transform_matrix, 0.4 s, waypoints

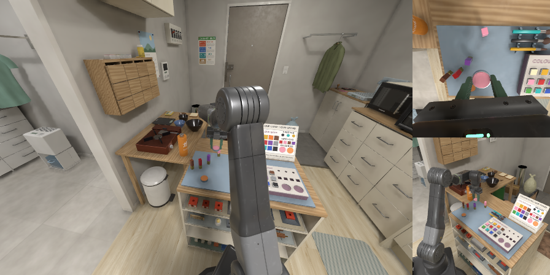R 472 391 170, 0 0 -100, 50 -86 0, 42. Base. Camera -96 54 639, 69 50 -52, 58 -81 0
matrix: 0.865 0.503 -0.003 0.472 0.503 -0.865 0.004 0.391 0.000 -0.005 -1.000 0.170; gripper: 0.042
base: 0.000 0.000 0.000

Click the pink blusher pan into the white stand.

matrix: 0.927 0.374 0.004 0.494 0.374 -0.927 -0.002 0.243 0.003 0.003 -1.000 0.140; gripper: 0.032
